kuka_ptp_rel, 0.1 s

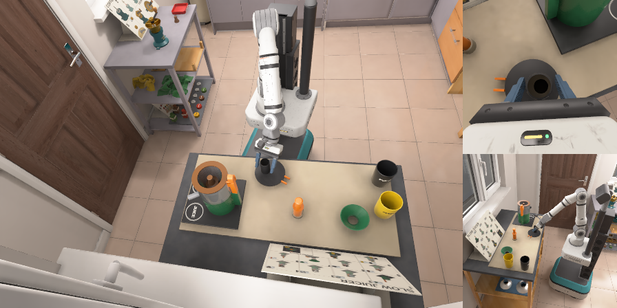R joints -24 5 133 -53 19 76, 500 133 57, 55 -4 -84, -8 -100 0, 62. Torso joints 331. Camera 1062 407 1153, -44 -34 -83, -39 91 -16

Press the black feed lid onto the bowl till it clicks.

PTP_REL {A1 -0.01, A2 0.04, A3 -0.07, A4 0.19, A5 0.05, A6 -0.19}
GRIP(21.7)
